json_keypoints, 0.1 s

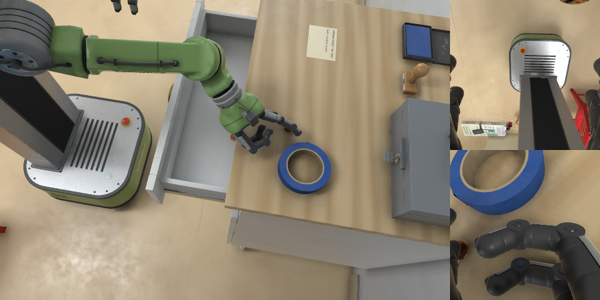R 725 -171 8, 65 -37 -67, -64 -74 -21, 36, tips 18 -74 147, 18 -22 98, -18 -22 98, -18 -78 145. L 370 118 150, 0 0 -100, 0 -100 0, 126, tips 18 74 147, 18 -74 147, -18 -74 147, -18 74 147. Camera 665 -472 719, -5 37 -93, 99 17 2
{"right": {"points": [646.8, -126.5, 87.8, 742.5, -149.8, 13.7, 706.5, -191.7, 1.9], "thumb": [18.4, -74.1, 146.6], "index": [18.4, -21.6, 97.6], "middle": [-18.4, -21.6, 97.5], "ring": [-18.4, -78.1, 144.8]}, "left": {"points": [370.7, 118.4, 270.1, 370.3, 45.2, 150.2, 370.4, 191.3, 150.0], "thumb": [18.4, 74.0, 146.6], "index": [18.4, -74.1, 146.5], "middle": [-18.4, -74.1, 146.5], "ring": [-18.4, 74.1, 146.5]}}

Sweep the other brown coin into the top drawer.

{"right": {"points": [602.3, -131.1, 85.7, 697.2, -155.5, 11.0, 661.1, -197.3, 0.0], "thumb": [18.4, -73.8, 146.7], "index": [18.4, -21.7, 97.3], "middle": [-18.4, -21.7, 97.3], "ring": [-18.4, -73.6, 146.7]}, "left": {"points": [370.3, 118.1, 270.2, 370.3, 45.1, 150.2, 370.4, 191.2, 150.2]}}
